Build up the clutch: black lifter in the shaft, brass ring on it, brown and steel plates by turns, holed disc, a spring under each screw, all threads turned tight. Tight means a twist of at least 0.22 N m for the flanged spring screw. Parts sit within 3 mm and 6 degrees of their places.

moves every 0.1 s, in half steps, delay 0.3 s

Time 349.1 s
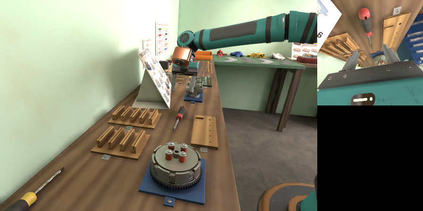C523 R525568443487583445597500477070

hold
hold
hold
hold
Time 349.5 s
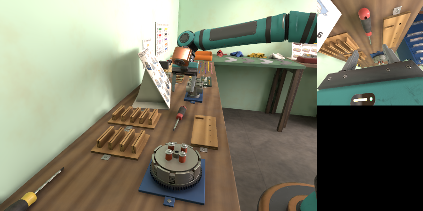C523 R525568443487583445597500477070

hold
hold
hold
hold
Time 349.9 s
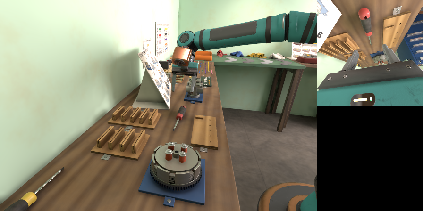C523 R525568443487583445597500477070

done
